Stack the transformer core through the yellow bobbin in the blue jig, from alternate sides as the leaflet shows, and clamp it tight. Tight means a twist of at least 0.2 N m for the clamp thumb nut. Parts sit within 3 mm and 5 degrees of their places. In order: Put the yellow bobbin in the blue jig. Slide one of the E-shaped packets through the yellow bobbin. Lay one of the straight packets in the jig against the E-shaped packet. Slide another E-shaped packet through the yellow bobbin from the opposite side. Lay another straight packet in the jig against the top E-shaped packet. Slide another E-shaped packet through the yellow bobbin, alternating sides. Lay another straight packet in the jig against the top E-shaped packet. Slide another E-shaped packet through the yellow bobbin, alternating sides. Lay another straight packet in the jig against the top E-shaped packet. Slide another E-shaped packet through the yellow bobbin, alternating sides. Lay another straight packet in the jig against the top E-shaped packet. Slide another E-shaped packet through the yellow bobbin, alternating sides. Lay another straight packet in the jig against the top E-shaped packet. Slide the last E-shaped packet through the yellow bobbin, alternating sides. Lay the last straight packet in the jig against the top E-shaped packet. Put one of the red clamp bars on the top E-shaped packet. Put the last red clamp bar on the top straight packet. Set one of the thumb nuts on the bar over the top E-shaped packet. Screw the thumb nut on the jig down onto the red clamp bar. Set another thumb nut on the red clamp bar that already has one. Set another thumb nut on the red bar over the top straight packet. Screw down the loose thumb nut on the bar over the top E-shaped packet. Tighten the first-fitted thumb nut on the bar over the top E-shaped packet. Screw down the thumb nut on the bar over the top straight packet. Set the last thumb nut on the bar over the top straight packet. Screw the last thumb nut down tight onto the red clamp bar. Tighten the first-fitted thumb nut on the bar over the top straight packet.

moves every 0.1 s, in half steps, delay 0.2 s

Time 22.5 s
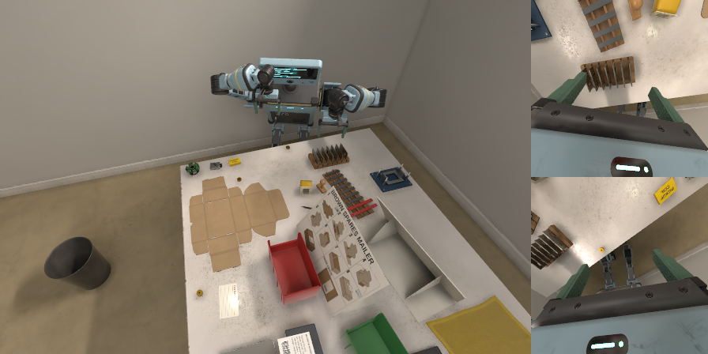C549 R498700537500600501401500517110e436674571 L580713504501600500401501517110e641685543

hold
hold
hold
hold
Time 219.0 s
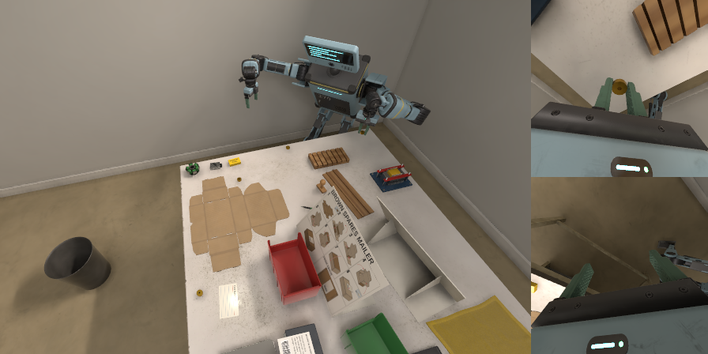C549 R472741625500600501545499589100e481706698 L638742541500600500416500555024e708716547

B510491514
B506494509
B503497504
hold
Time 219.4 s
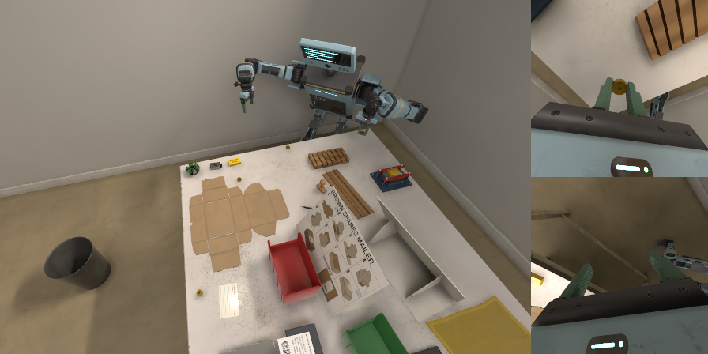C549 R466741613500600501540499592100e472706687 L637742539500600500413500549024e707716549

hold
B501499501
B504496505
B510490512
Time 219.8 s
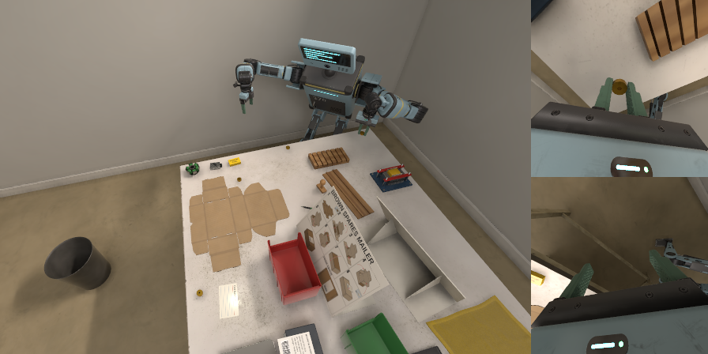C549 R466741612500600501539499592100e471706686 L637742539500600500413500549024e707716550

B518484520
B525478528
B530473534
B533470538
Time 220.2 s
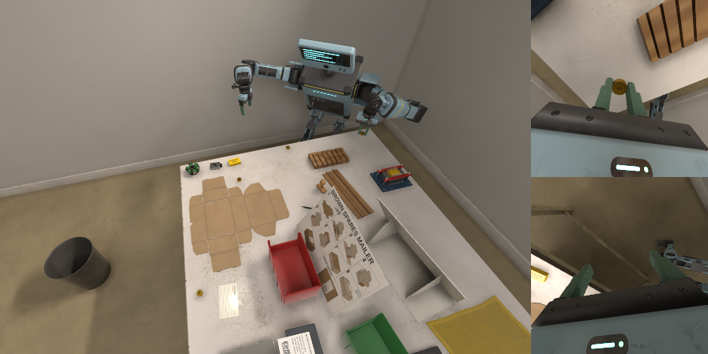C549 R463741605500600501536499593100e465706679 L637741539500600500411500546024e706716551

B535468540
B537468542
B537468542
B535470540
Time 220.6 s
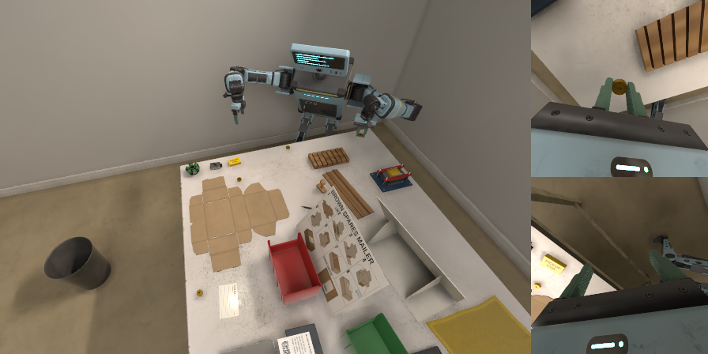C549 R454741585500600501527499596100e447706655 L633742535500600500407500537024e701716555

B531472536
B526476530
B520481524
B514487517
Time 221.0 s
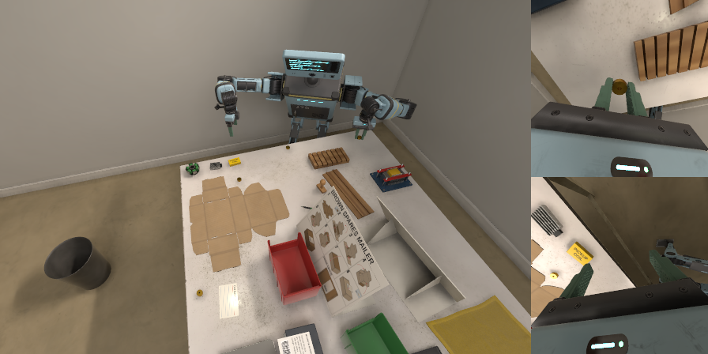C549 R446742554500600501513499599100e431706627 L630742530500600500403500524024e695716559

B508493509
hold
hold
hold
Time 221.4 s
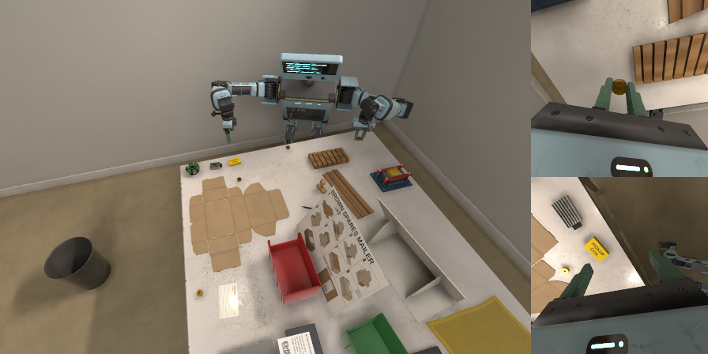C549 R444741542500600501508499600100e425706613 L629742528500600500402500518024e692716560

hold
hold
hold
hold
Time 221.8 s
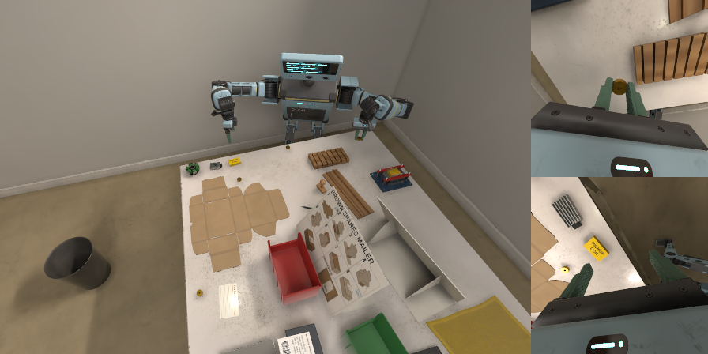C549 R444741542500600501508499600100e425706614 L629742528500600500402500518024e692716560

R503504488500496500460 L500502492500490502500
R503510474500492498460 L503504478500476502500
R509522450502484498460 L508506458502456504500
R514530429502476498467 L513508443502438504500
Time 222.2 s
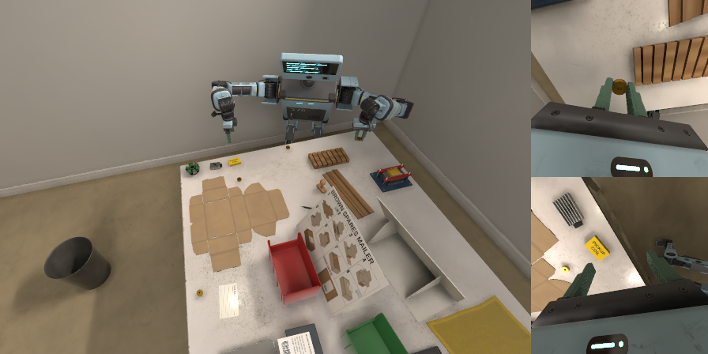C549 R444742541500600501505499600084e425706613 L629742527499600500401499513024e692716560

R517540413500472498500 L522510431502422502500
R519544403500468498500 L528510423504410498500
R519548399500466498500e553506413 L530508423506406494500e477492477
R521550399498468500500 L534506424506406492500
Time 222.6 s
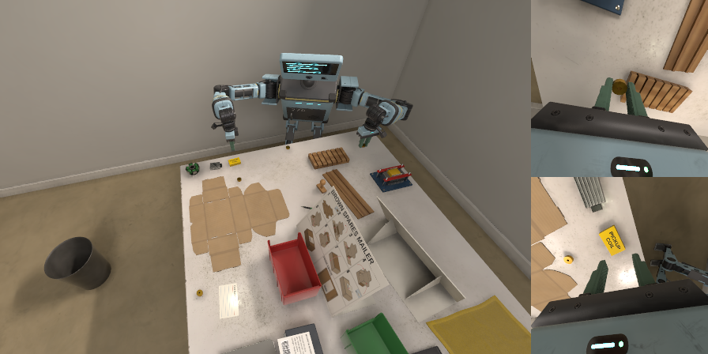C549 R447749524501600503487498599044e430706600 L633744514497600501407497462024e691717558

R523550403496468502500 L534504426504406494500
R523550409496470502500 L536506426502406496500
R518544427496476502500 L536506426500404496500
R513538447496482502500 L536506426498404494500e473490479
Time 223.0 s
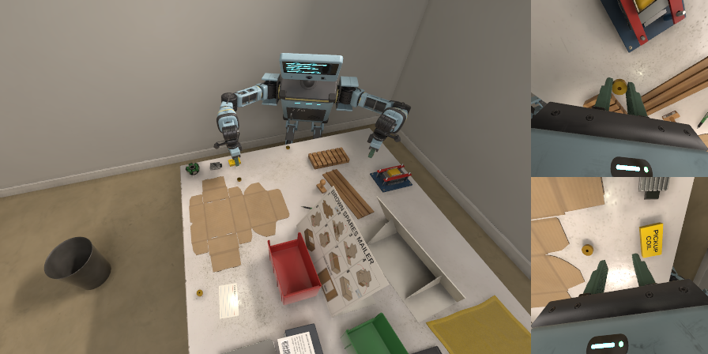C549 R452760503501600503463498593044e443709580 L640745497498600505455504411024e685716553

R508524470496490502500 L536504428498404494500
R503512488 L536502430496406496500
L533506436496412496500
L531508442496422496500
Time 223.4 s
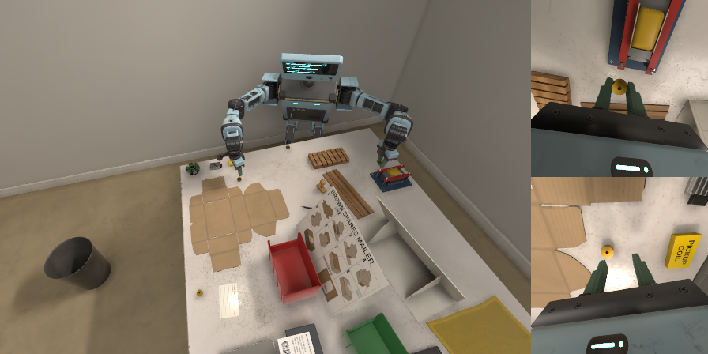C549 R454766493500600501453499588044e453713570 L647746483498600504518504402024e679714547

L524510457496440496500
L515512473496460498500
L509510484496480498500
R500500500 L502508494
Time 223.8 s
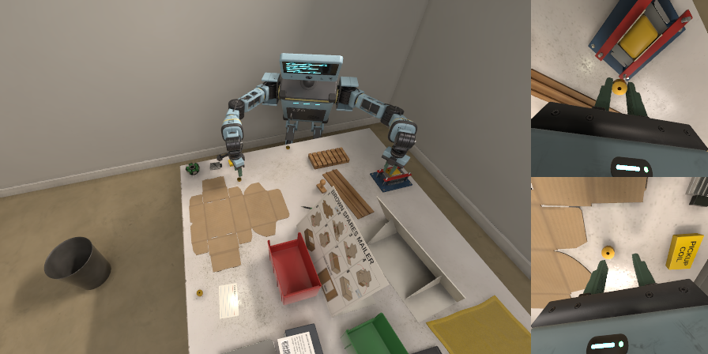C549 R454767493500600500453500588044e453714570 L654748470500600501572501431024e671714542

hold
hold
hold
hold
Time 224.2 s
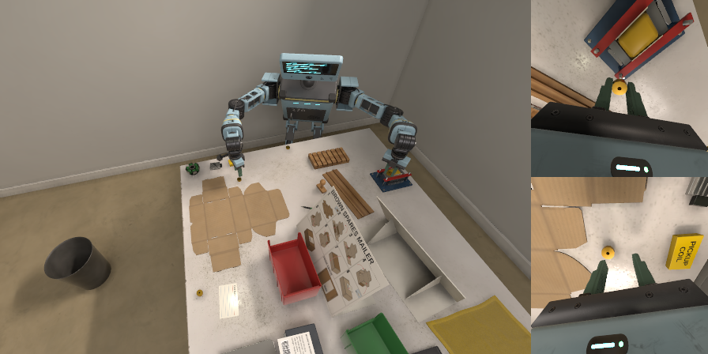C549 R454767493500600500453500588044e453714570 L655750469500600500576500435024e670715541

L500500500
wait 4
L502500502
hold
hold
hold
L500504498500498500500
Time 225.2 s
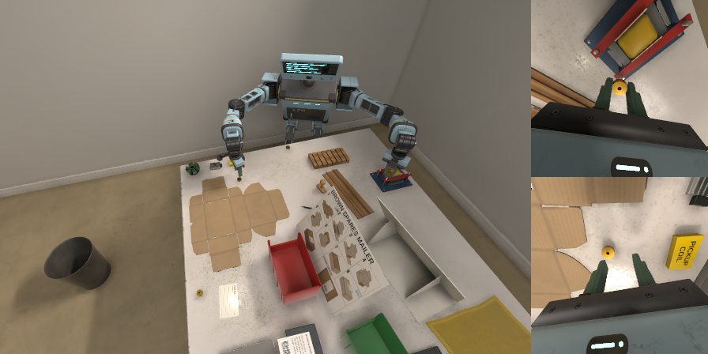C549 R454767493500600500453500588044e453714570 L655750469500600500576500435024e671715542

L500508498
L500514498e502500502
L502516498e502500500
L502514498
L500512500
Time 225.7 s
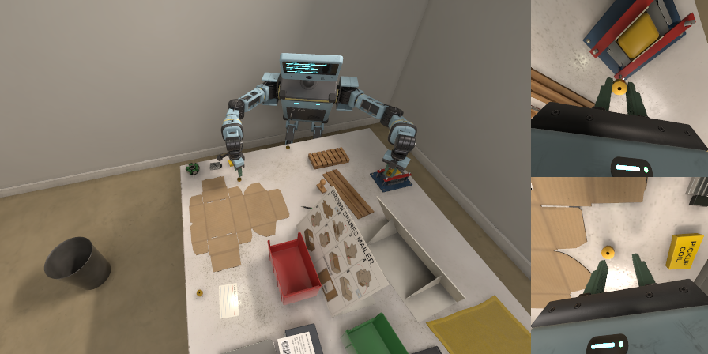C549 R454767493500600500453500588044e454713570 L655751469500600500576500435024e671715542

L500508500
L502508500
L502508502
L502506502
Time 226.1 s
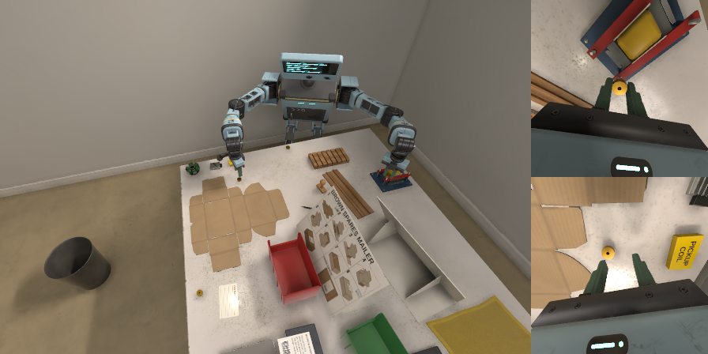C549 R454767493500600500453500588044e454713570 L655754468500600500576500435024e671716542

L502506502
L502506504
L502508502
L502510500
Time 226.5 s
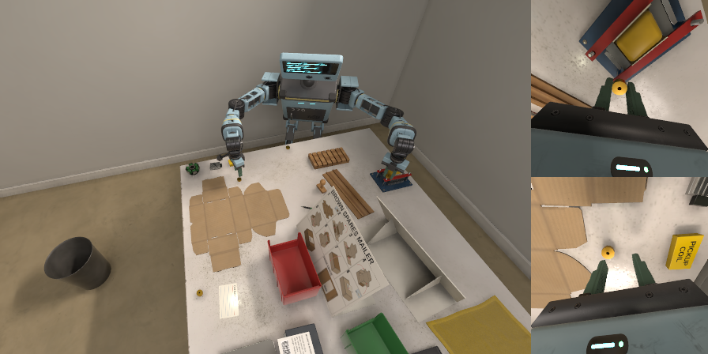C549 R454767493500600500453500588044e454713570 L656756469500600500576500435024e672717542

L502512500502498500500
hold
hold
hold
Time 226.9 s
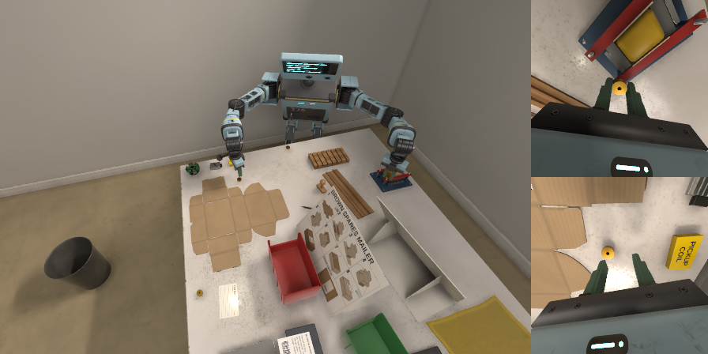C549 R454767493500600500453500588044e454713570 L656757468500600500577500436024e672718542

L502502502
L502504502
L502506500
L500508500
L500508500
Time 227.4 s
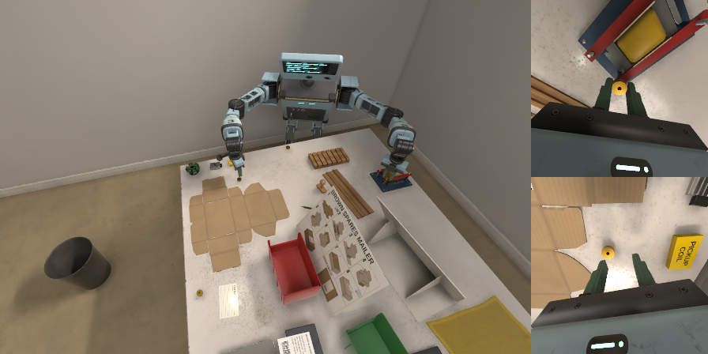C549 R454767493500600500453500588044e454713570 L656758469500600500577500436024e672718542

L500506500500510500500
L502502500500550500500
L502502500500592500500
L502502500500610500500e502496502
